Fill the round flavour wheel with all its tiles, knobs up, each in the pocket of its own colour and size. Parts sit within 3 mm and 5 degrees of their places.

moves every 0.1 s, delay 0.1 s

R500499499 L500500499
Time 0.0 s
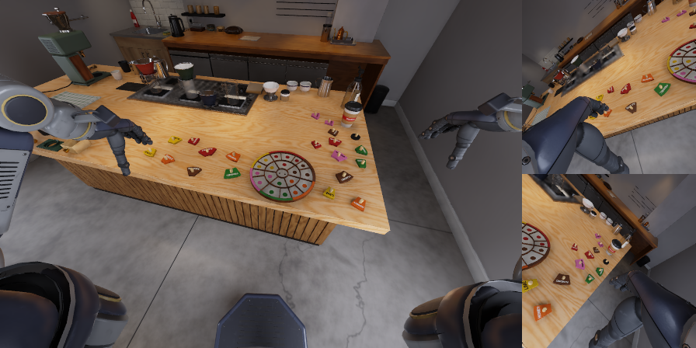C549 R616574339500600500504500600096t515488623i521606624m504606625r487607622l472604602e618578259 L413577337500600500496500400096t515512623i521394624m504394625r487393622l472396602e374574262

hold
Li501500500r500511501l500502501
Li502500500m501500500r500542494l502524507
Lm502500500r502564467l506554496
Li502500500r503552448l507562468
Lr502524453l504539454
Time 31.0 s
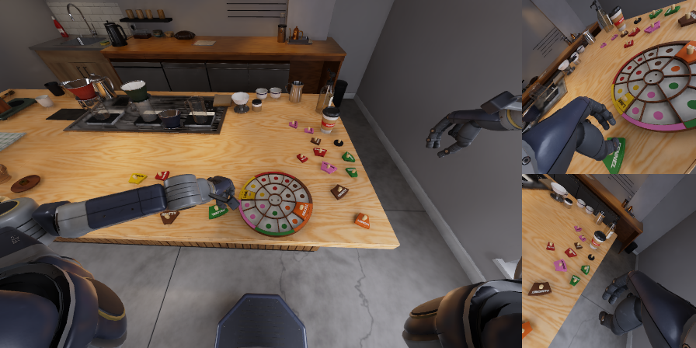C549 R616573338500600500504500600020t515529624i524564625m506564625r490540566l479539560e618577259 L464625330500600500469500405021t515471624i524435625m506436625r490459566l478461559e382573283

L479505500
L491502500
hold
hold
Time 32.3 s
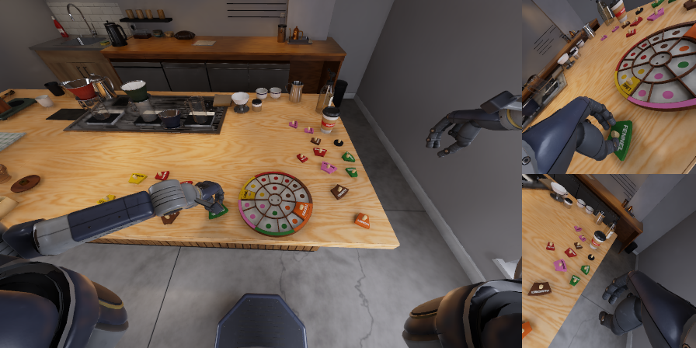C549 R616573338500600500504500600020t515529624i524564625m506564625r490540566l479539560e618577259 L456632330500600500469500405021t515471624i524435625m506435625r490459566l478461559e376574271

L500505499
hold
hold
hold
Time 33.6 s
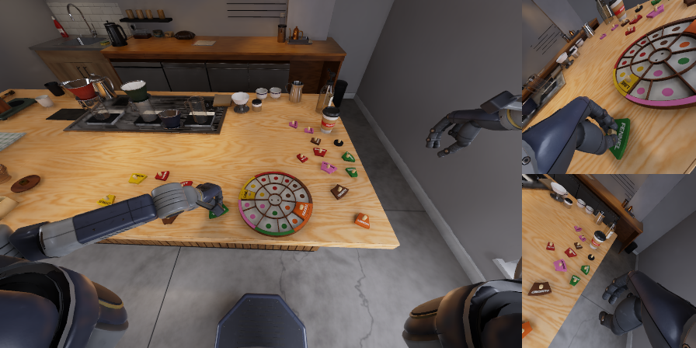C549 R616573338500600500504500600020t515529624i524564625m506564625r490540566l479539560e618577259 L456634330500600500469500405006t515465625i524446627m506443626r490459566l478461559e377576270

L499496499i500498499
L499490499
L500484499e498487505
L500480498
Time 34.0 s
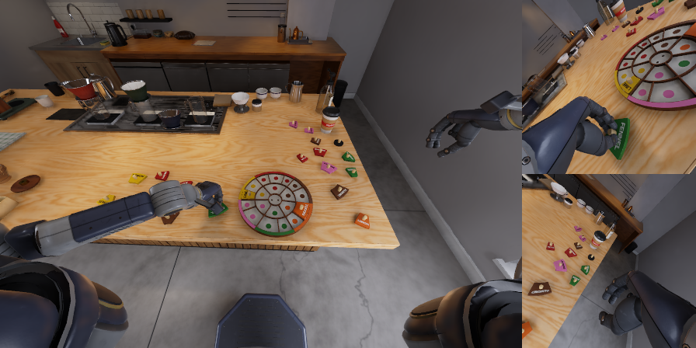C549 R616573338500600500504500600020t515529624i524564625m506564625r490540566l479539560e618577259 L456631330500600500469500405006t515465625i524444625m506443626r490459565l479461558e376575270

L499479499
L500482499
L500488499
L499493499
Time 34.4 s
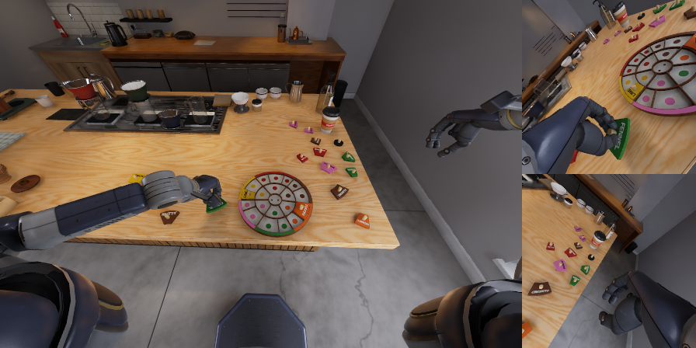C549 R616573338500600500504500600020t515529624i524564625m506564625r490540566l479539560e618577259 L456623330500600500469500405006t515465625i524444625m506443626r490459565l479461558e375569272

hold
hold
hold
L504499498500502500500
L511498496500505500500
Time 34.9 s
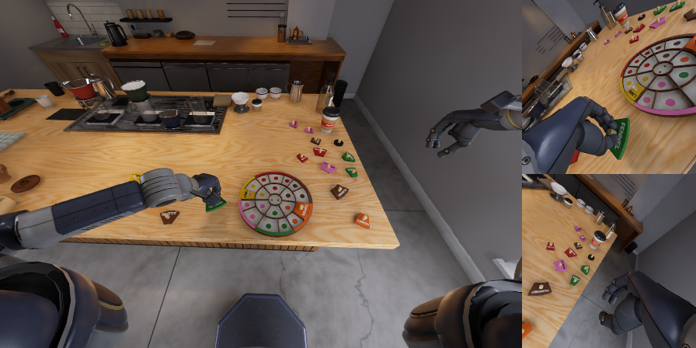C549 R616573338500600500504500600020t515529624i524564625m506564625r490540566l479539560e618577259 L456622330500600500469500405006t515465625i524444625m506443626r490459565l479461558e375568272

L522498492501511500500
L534499488501516500500e511499523
L547500485500521500500e518497535
L555500482500525500500e525498541
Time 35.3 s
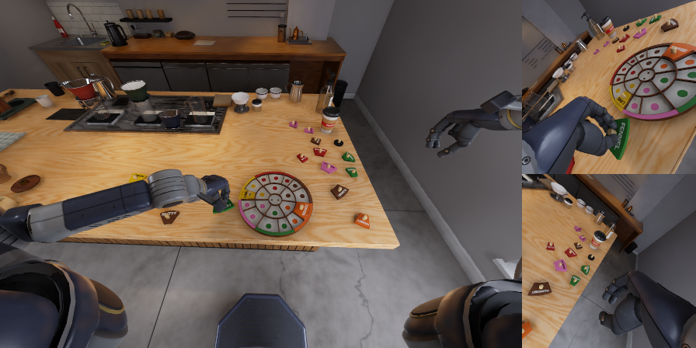C549 R616573338500600500504500600020t515529624i524564625m506564625r490540566l479539560e618577259 L466622327500600500454500411006t515465625i524444625m506443626r490459565l479461558e378568279

L557500481500526500500e531500542
L556502482500525499500e535499540
L549504484500523499500e533501533
L538505486500519499500e529503524
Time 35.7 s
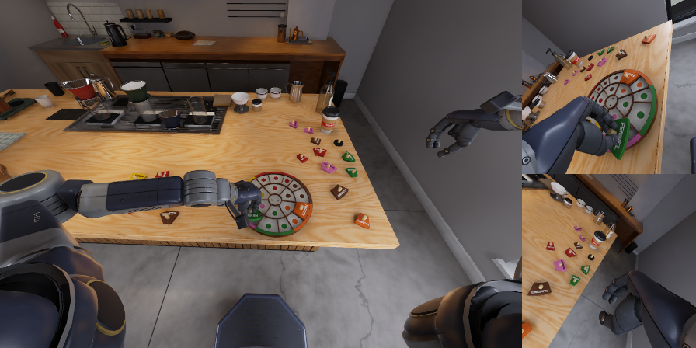C549 R616573338500600500504500600020t515529624i524564625m506564625r490540566l479539560e618577259 L491622319500600500424500435006t515465625i524444625m506443626r490459565l479461558e392567297

L525504490500512499500
L513502495500506499500
L504501497
L500500499
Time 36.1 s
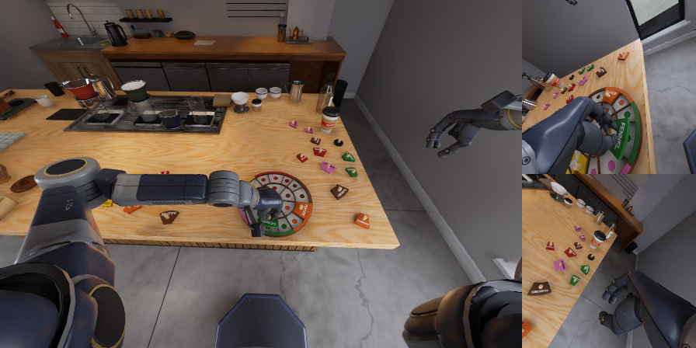C549 R616573338500600500504500600020t515529624i524564625m506564625r490540566l479539560e618577259 L503624315500600500412500452006t515465625i524444625m506443626r490459565l479461558e401568305

L499499499500500500500
hold
hold
hold
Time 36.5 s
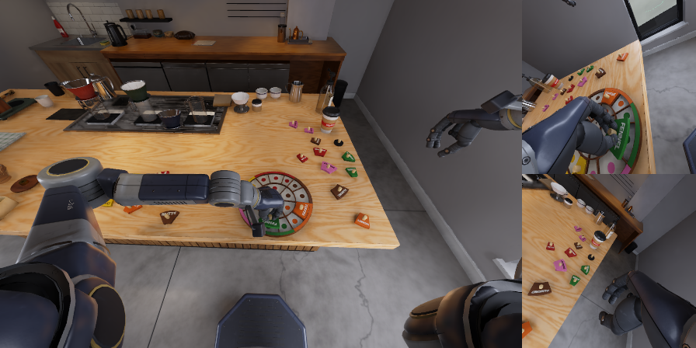C549 R616573338500600500504500600020t515529624i524564625m506564625r490540566l479539560e618577259 L504624315500600500412500452006t515465625i524444625m506443626r490459565l479461558e402568305

hold
hold
hold
L498500499
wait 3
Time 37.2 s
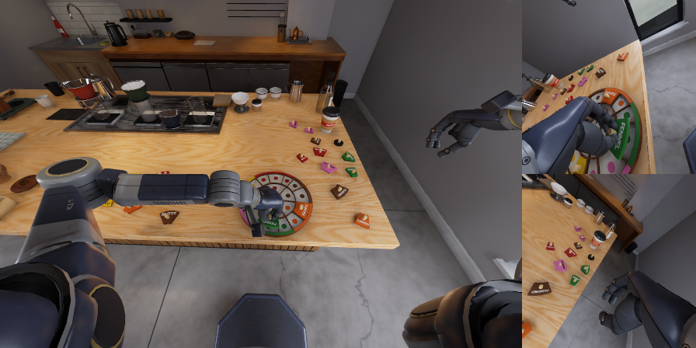C549 R616573338500600500504500600020t515529624i524564625m506564625r490540566l479539560e618577259 L504624315500600500412500452006t515465625i524444625m506443626r490459565l479461558e401568305

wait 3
L498501499502500499500
L498503498504500499500
L498506498503500499500
L498509498502500499500
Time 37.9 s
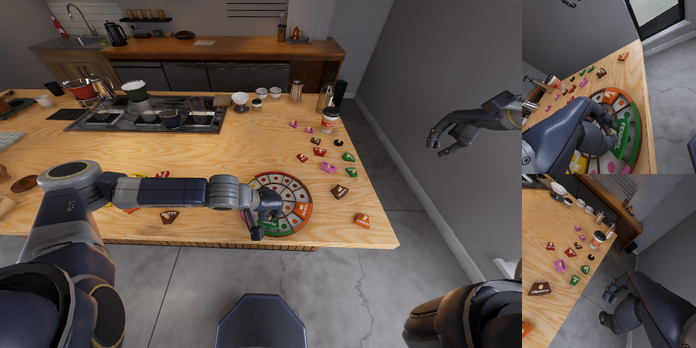C549 R616573338500600500504500600020t515529624i524564625m506564625r490540566l479539560e618577259 L503625315501600503412503452006t515465625i524444625m506443626r490459565l479461558e401570304

L499510498502500499500
L499509498
L499508499
L499507499
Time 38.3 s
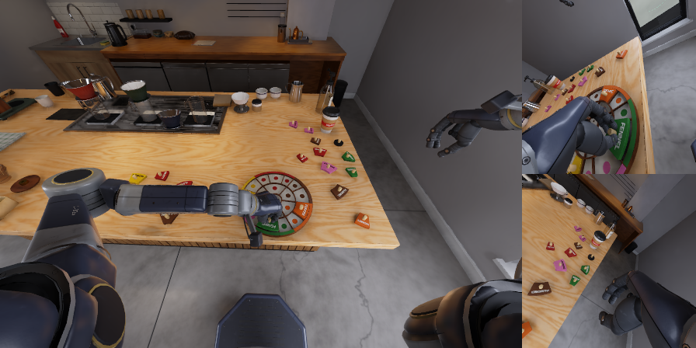C549 R616573338500600500504500600020t515529624i524564625m506564625r490540566l479539560e618577259 L503630315502600505412504452006t515465625i524444625m506443626r490459565l479461558e400573303

L499505499
L499504499
L499503500
L499503500
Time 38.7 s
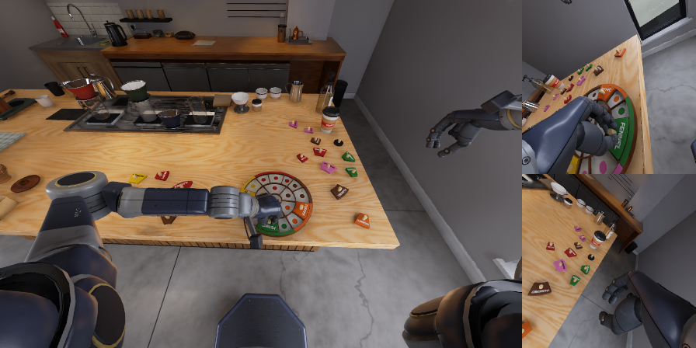C549 R616573338500600500504500600020t515529624i524564625m506564625r490540566l479539560e618577259 L503632315502600505412504453006t516465625i524444626m506444625r490459565l479461558e400575302

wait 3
Lt499499500
Lt500501500m500501500
Lt500502500i500498500m500498500
Lt500503500i500497500m500497500
Lt500505500i500495500m500495500
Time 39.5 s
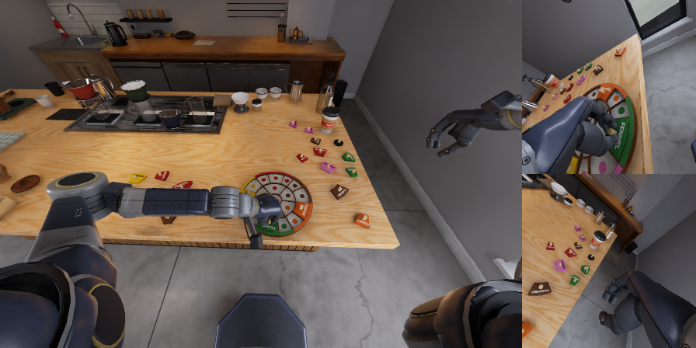C549 R616573338500600500504500600020t515529624i524564625m506564625r490540566l479539560e618577259 L503632315502600505412504452007t515465624i524443626m506442626r490459565l479461558e400576302

hold
Li500498500m500498500
Lt500504501
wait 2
L499496499t500506500i500496500m500497500
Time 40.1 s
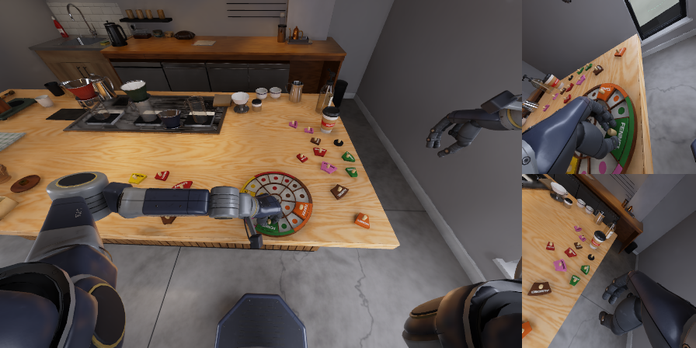C549 R616573338500600500504500600020t515529624i524564625m506564625r490540566l479539560e618577259 L503632315502600505412504452015t515469624i524439626m506438626r490459565l479461558e400576302

L499491499t500506500r500500501l500500501e500491503
L499484499t500502500
L500479499t500498500
L507482499500501500500
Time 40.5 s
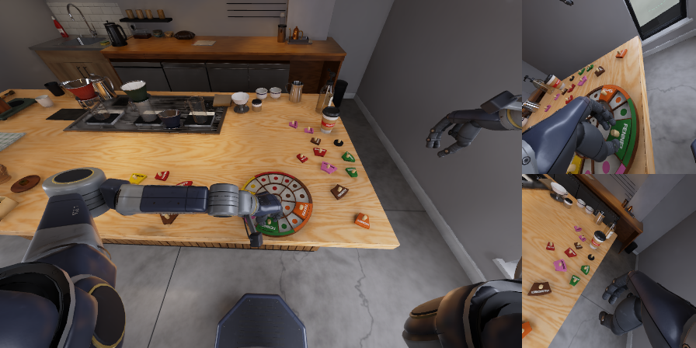C549 R616573338500600500504500600020t515529624i524564625m506564625r490540566l479539560e618577259 L503629315502600505412504452024t515474625i524435626m506436626r490459565l479461559e400573303

L517488499
L533494501499501500500e533499521
L547498502499502500500e548501525
L555500502500503500500e556499524
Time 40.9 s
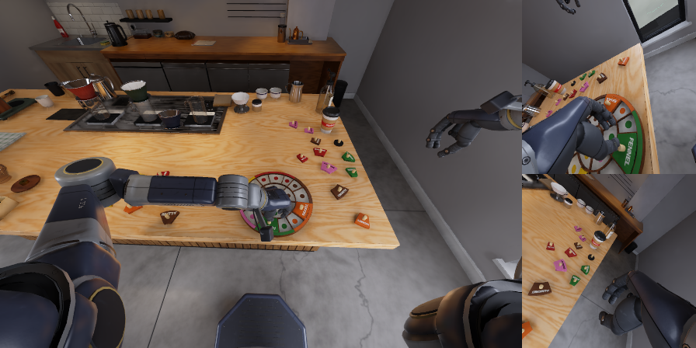C549 R616573338500600500504500600020t515529624i524564625m506564625r490540566l479539560e618577259 L512623315502600504412504454021t515472625i524435626m506435626r490459566l479461559e409570309

L559500502500504500500
L559499502499505500500
L558499502499505500500e558498507
L559499502499505500500e559497502
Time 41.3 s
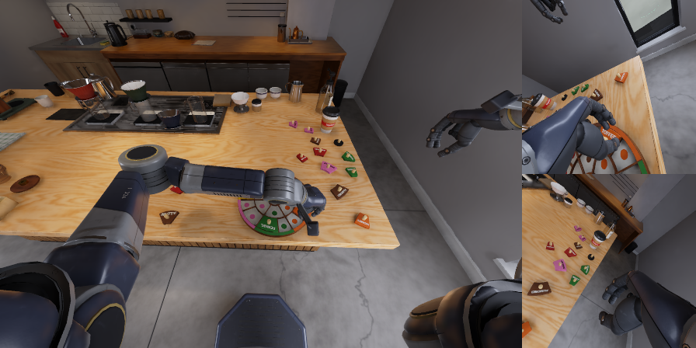C549 R616573338500600500504500600020t515529624i524564625m506564625r490540566l479539560e618577259 L537623316501600503409502459021t515471625i524435626m506435626r490459566l479461559e434570317

L559499503500505500500e558497497
L559501503500504500500e558500491
L559502503499504499500e556500486
L554506502500503499500
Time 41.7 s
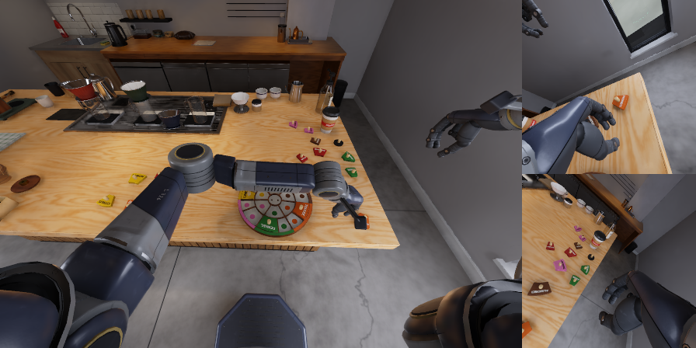C549 R616573338500600500504500600020t515529624i524564625m506564625r490540566l479539560e618577259 L564623317500600501406500466021t515471625i524435626m506435626r490459566l479461559e461569316

L547507503501502499500
L532507502
L518505501500501499500
L506502501
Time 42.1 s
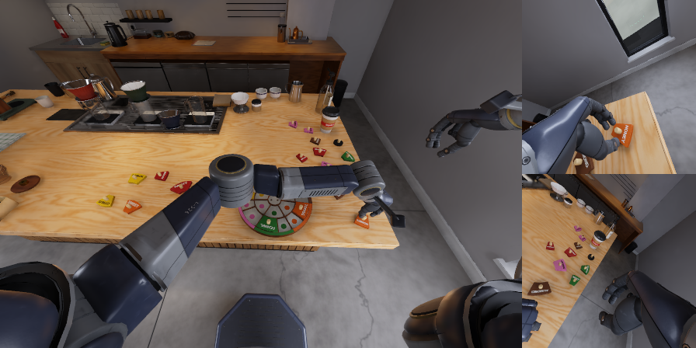C549 R615573338500600500504500600020t515529624i524564625m506564625r490540566l479539560e617577259 L585626318500600500405500469021t515471625i524435626m506435626r490459566l479461559e481570307

hold
hold
hold
hold
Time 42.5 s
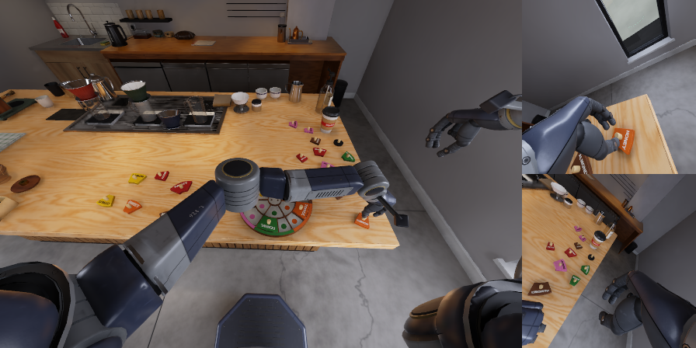C549 R615573338500600500504500600020t515529624i524564625m506564625r490540566l479539560e617577259 L587627318500600499405500470021t515471625i524435626m506435626r490459566l479461559e483570306

L499502500
L498504501
L498507501
L498510501
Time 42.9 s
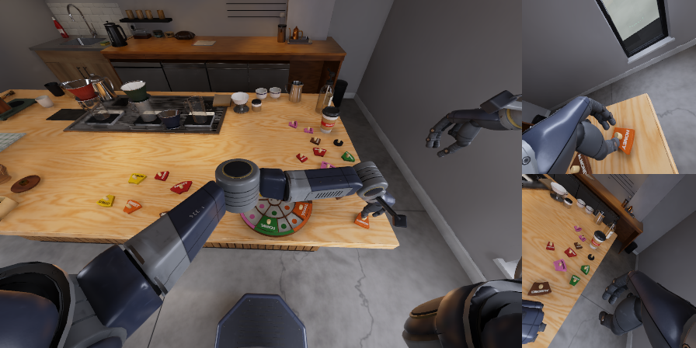C549 R615573338500600500504500600020t515529624i524564625m506564625r490540566l479539560e617577259 L587628319500600500405500470021t515471625i524435626m506435626r490459566l479461559e483571306

L498511500
L498510499
L499507498
L499504498
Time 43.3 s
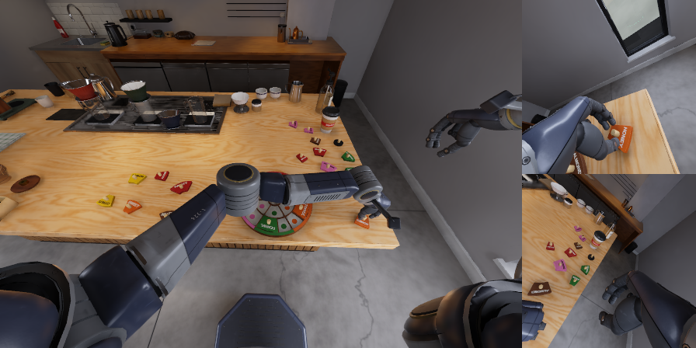C549 R615573338500600500504500600020t515529624i524564625m506564625r490540566l479539560e617577259 L587633319500600500405500470021t515471625i524435626m506435626r490459566l479461559e483573305

hold
hold
hold
Lt500494500i500506500m500506500
hold
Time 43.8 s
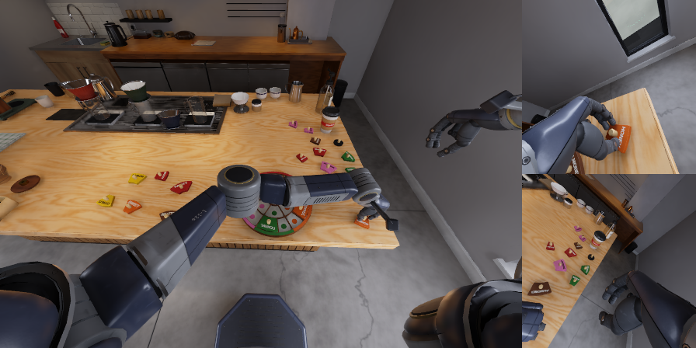C549 R615573338500600500504500600020t515529624i524564625m506564625r490540566l479539560e617577259 L587634319500600500405500470021t515471625i524435626m506435626r490459566l479461559e484574304

Lt500494500i500506500m500506500
Lt500494500i500506500m500506500
Lt500495500i500506500m500506500
Lt500498500i500503500m500506500
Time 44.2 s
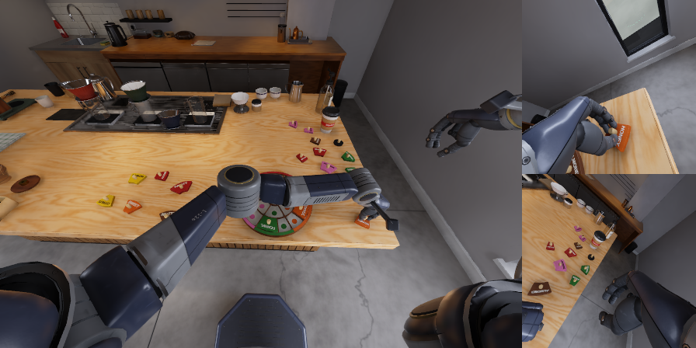C549 R615573338500600500504500600020t515529624i524564625m506564625r490540566l479539560e617577259 L587634319500600500405500470006t515464625i524442626m506443626r490459566l479461559e484574304

Lt500497499i499502499m500501499
hold
L498498499r500500499l500500499
L498495499e502494501
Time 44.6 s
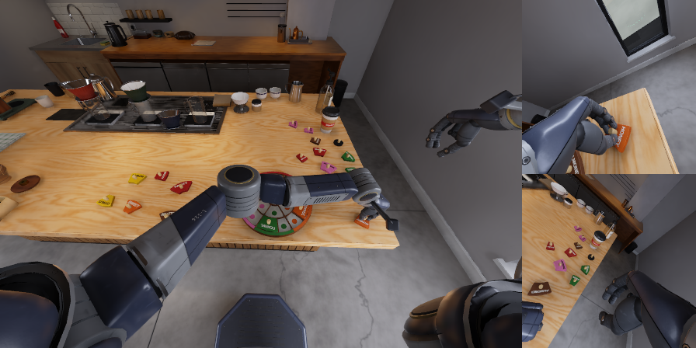C549 R615573338500600500504500600020t515529624i524564625m506564625r490540566l479539560e617577259 L587634319500600500405500470005t515464625i524443626m506444626r490459566l479461559e484574304

L499489499
L499483499
L499479499
L499479499
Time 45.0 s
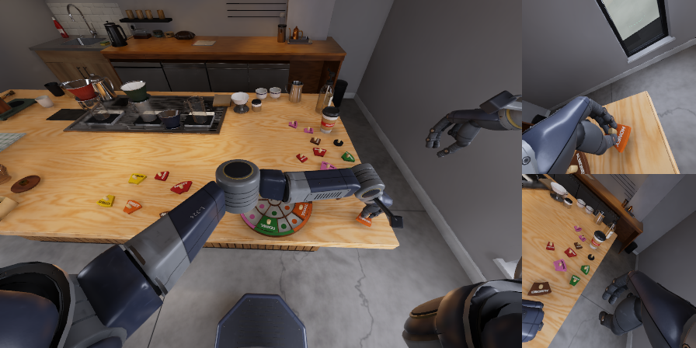C549 R615573338500600500504500600020t515529624i524564625m506564625r490540566l479539560e617577259 L587629319500600500405500470005t515464625i524443626m506444626r490459565l479461558e483571305

L498482499
L498487498
L499493499
L499497499
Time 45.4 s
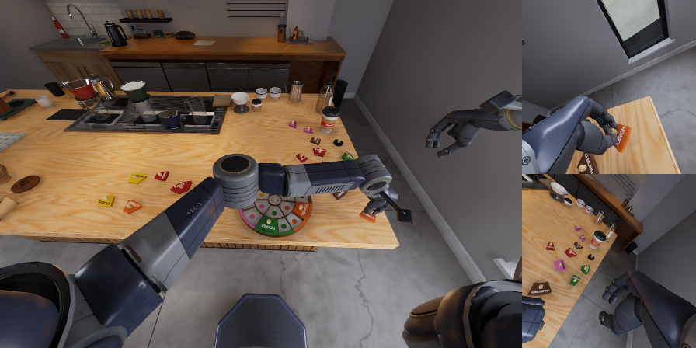C549 R615573338500600500504500600020t515529624i524564625m506564625r490540566l479539560e617577259 L587622319500600500405500470005t515464625i524443626m506444626r490459565l479461558e483568307

hold
hold
hold
L491498499500495500500
L481497498500489500500
